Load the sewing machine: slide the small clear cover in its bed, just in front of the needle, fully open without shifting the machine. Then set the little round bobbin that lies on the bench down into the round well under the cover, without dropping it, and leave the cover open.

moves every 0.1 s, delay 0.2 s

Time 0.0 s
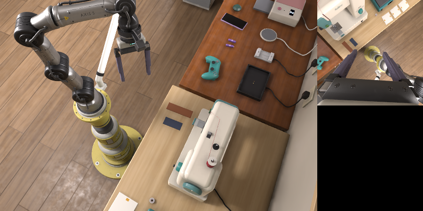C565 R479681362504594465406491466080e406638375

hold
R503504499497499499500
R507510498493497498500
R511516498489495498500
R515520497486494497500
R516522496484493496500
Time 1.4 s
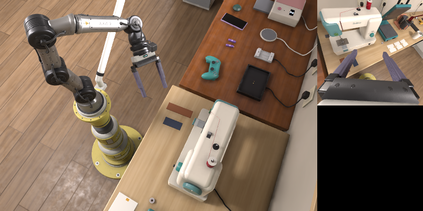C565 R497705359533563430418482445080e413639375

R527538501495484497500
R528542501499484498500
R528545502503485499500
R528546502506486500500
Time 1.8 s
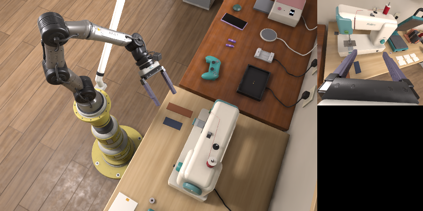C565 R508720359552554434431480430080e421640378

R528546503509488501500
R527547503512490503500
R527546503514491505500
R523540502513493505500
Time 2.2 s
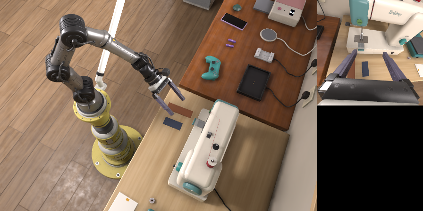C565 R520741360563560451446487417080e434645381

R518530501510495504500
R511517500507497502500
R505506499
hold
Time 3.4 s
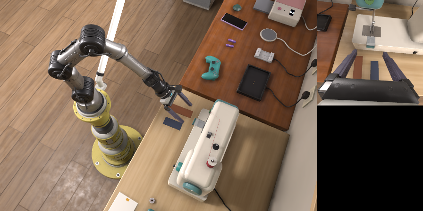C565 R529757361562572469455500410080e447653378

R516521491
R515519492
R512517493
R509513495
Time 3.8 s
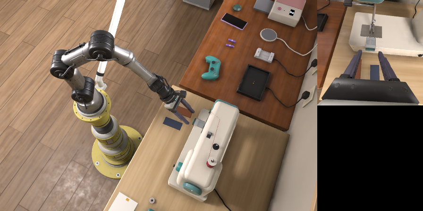C565 R535764358562572469455500410048e453658377

R505507498
hold
hold
hold
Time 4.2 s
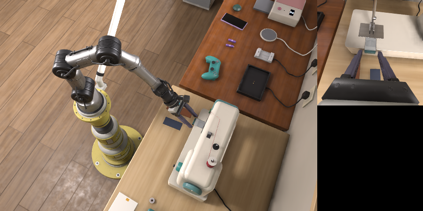C565 R538769356562572469455500411048e458663376

R500500500500500500479
hold
hold
hold
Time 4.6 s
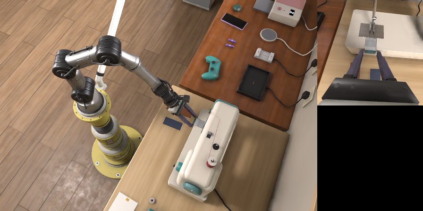C565 R538769356562572469455500410035e458663376

R497500501
R492500503
R488500505500500500490
R487500505
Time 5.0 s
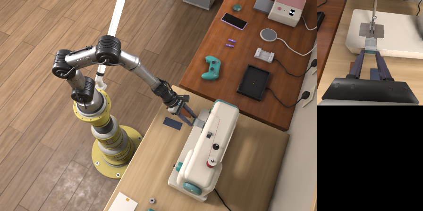C565 R537769357562572469455500410034e457663377

R488500505
R488500505
R491500504
hold
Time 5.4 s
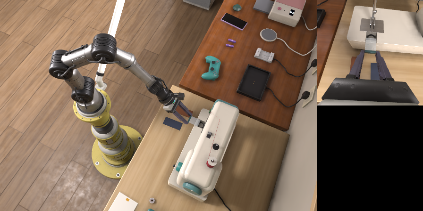C565 R532769359562572469455500410034e455662378

R498500500
hold
hold
hold
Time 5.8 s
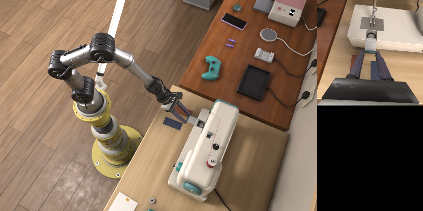C565 R531769360562572469455500410034e453662378

hold
R498500500500500500514
hold
hold
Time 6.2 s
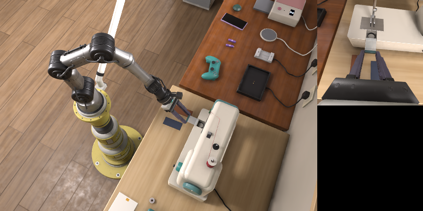C565 R531769360562572469455500410035e453662378

hold
R493498503
R481496507
R475497497500504500500
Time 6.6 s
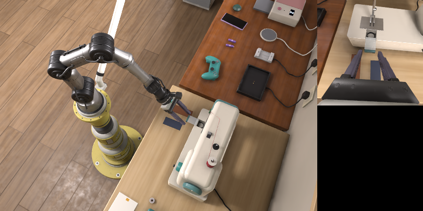C565 R530769360562572469455500410048e453662378

R477500474500510501500
R479503456500514501497
R481504450500515500500
R482504448500516500500
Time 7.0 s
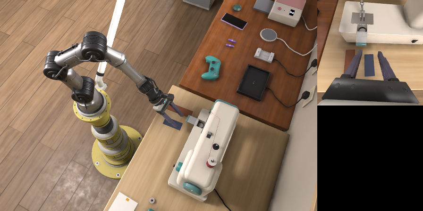C565 R520768354559572464447500415048e447660378

R483503448500516500500
R482504449500516500500
R482504449499516500500
R482504449499516501500
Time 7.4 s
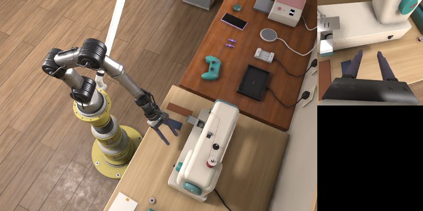C565 R511770329548573450427501432045e446661369

R482504449500516501500
R483504449500516500497
R483504449499515500500
R482504450499515500500
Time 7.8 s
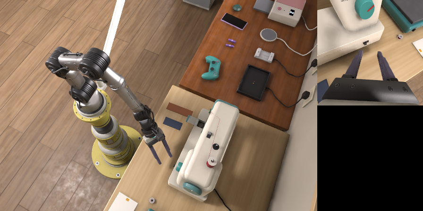C565 R504772309536573442414501448044e449662363

R482503450500516500500
R482503451500515500500
R482503452499515501500
R485503459499513501497
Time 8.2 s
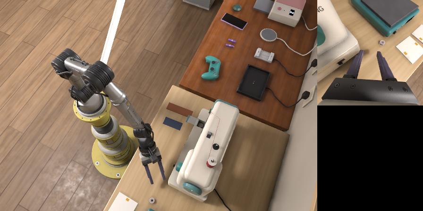C565 R495773285520573435404501472042e453666350

R489502471500509500500
R494501483500505500500
R498500493
R500500499499501500500
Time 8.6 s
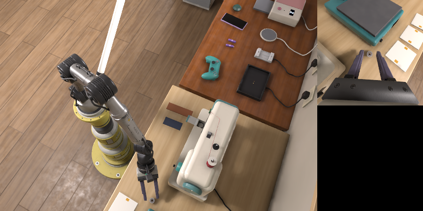C565 R490774272510573433401500485039e455667343

hold
hold
R500500500
hold
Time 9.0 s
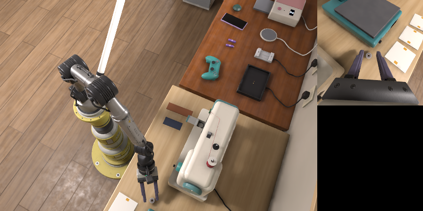C565 R490774271509573432401500487039e455668342

hold
hold
hold
hold
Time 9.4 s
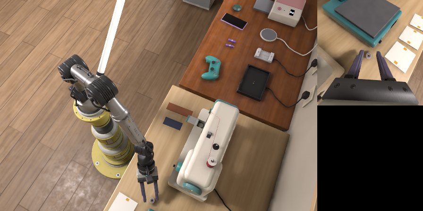C565 R490774271509573432401500487039e455668342

R501507498500500500493
R503513495
R502515496
R501512499
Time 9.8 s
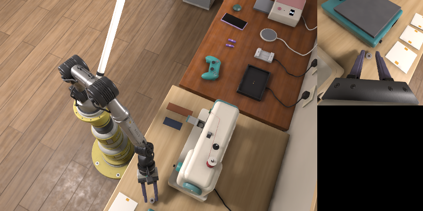C565 R490777270509573432401500487032e456669341

R500507500
hold
hold
hold
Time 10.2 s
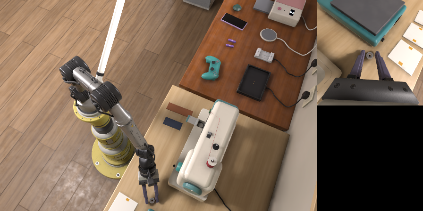C565 R491781270509572432401500487032e458673339

R500500501500500500486
hold
R500500500
R500500500500500500494
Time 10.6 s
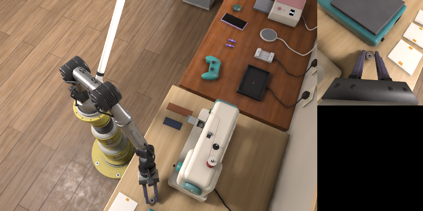C565 R491781270509572432401500487022e458673339

hold
hold
hold
hold
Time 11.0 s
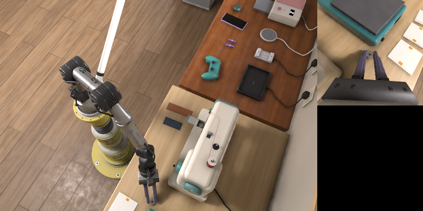C565 R491781270509572432401500487020e458673339

R500500500501500500512
hold
R500500500500500500500
hold
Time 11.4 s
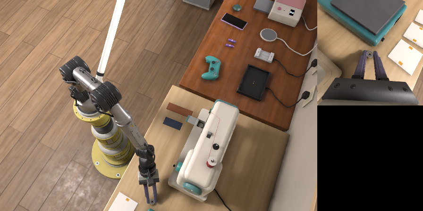C565 R491780270509573432401500486027e458673339

hold
hold
R500500497
R501500495
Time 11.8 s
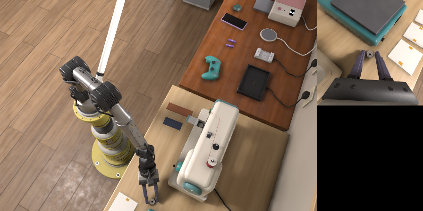C565 R491781270509573432401500486032e458673339

hold
hold
hold
R500500500500500500486
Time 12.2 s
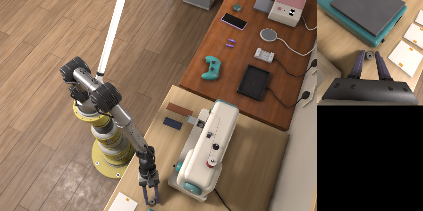C565 R491781269509573432401500487032e458673338

hold
hold
R500500500500500500496
hold
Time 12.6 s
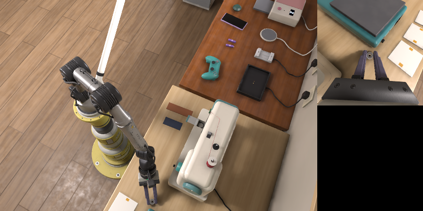C565 R491781269509573432401500487020e458673338

hold
hold
hold
R501488508500498500500
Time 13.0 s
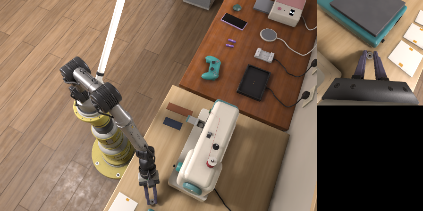C565 R491781269509573432401500487020e458673338

R502476516500495500500
R505470525500493500500
R508471532500492500500
R514475539500488500500
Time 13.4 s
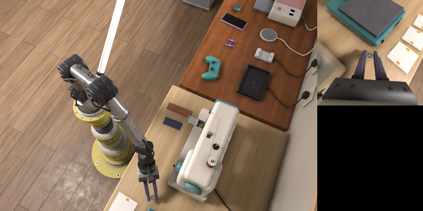C565 R492774273513573432402500482020e455669342

R518482545500484500500
R521487548500483500500
R522488548501484500500
R524489547501484501500
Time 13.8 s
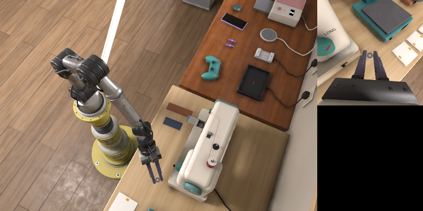C565 R498764291526572436407500463020e449659354

R526491547501483500500
R529493546501483500500
R532494545500483500500
R535496543500483500500
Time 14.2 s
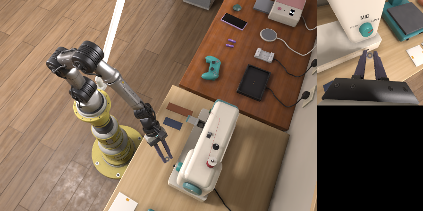C565 R509759312540573444419500441020e445655364

R538497541500483499500
R539498540501484499500
R539499538501484500500
R536500534500484500500
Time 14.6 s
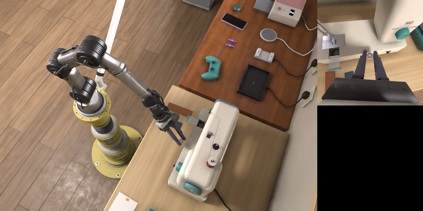C565 R525758330553572456436499423020e447655369

R531502530500485500500
R526503525501491500500
R522504520
R518506517500499499500
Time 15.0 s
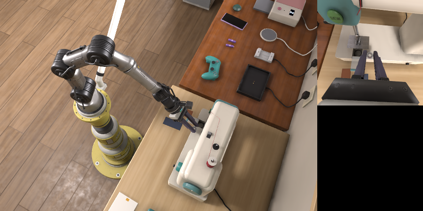C565 R540758344561573468454499411020e454657371

R515508514
R509510508
R503510502
R500510500
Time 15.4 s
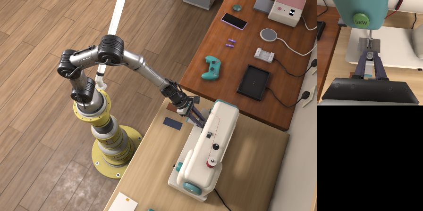C565 R547761351562573469456500410020e461659374

R500508500e506503499
R500505500e505501500
hold
hold
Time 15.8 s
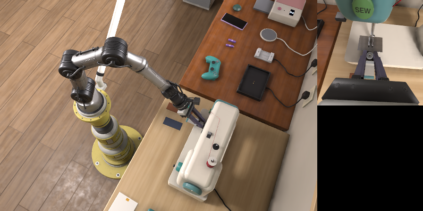C565 R548765351562573470456500410020e464662374

hold
hold
hold
hold
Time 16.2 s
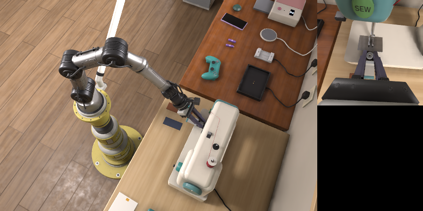C565 R548765351562573469456500410020e464662374

hold
R500501500500499500500
hold
hold
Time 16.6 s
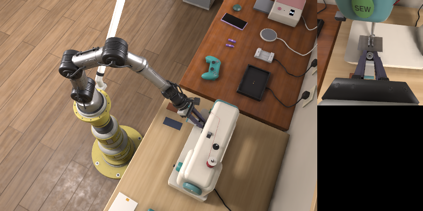C565 R548765351562573470456500410020e464663374

hold
hold
R499500500500501500500
hold
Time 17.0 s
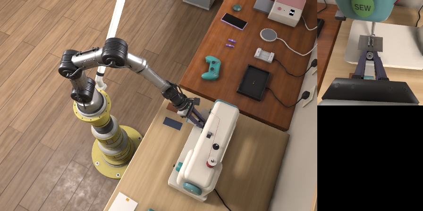C565 R548765351562573470456500410020e464663374

R500500500
hold
hold
hold
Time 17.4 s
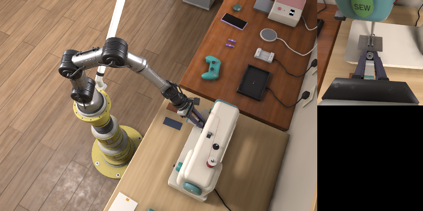C565 R548765351562573469456500410020e464663374

hold
hold
R500500500500501500500
hold
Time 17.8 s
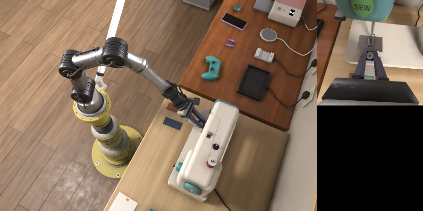C565 R548765351562573469456500410020e464663374

hold
hold
R501499500500501500500
R501499500500502500500
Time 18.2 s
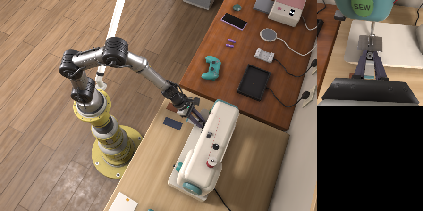C565 R547765351561573469455500411020e464662374

hold
hold
hold
R500500501500499500500
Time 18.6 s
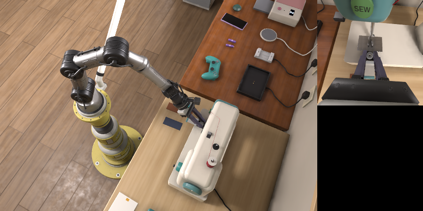C565 R548765351561573468453500412020e465662374

hold
R500500500500499500500
hold
hold
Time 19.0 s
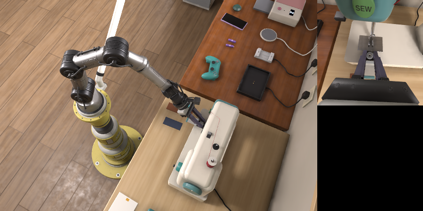C565 R548765352561573468454500411020e464662374

hold
R500500500500499500500
hold
hold
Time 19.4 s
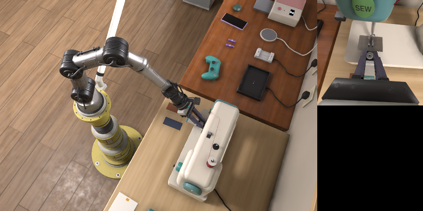C565 R548765352561573469455500411020e464662374

R500500500500499500500
hold
R500500500500499500500
hold
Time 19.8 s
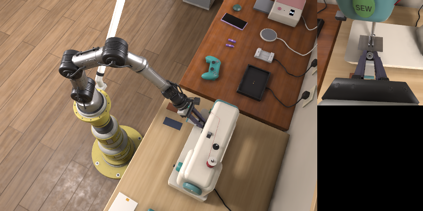C565 R548765352562573470456500410020e464662374

hold
hold
R500500500500499500500
hold
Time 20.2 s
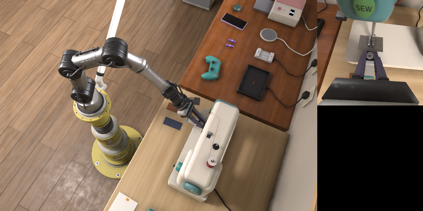C565 R548765352562573470457500410020e464663374

hold
hold
hold
hold
